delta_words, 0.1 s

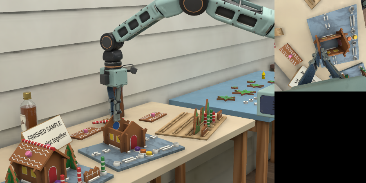R -95 434 1550, 0 100 0, 63 0 -78, 7. Base. Camera 549, -1 22 98, 100 3 0

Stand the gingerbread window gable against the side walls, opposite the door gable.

R down 7 tipaway 0 open 1 B500500500
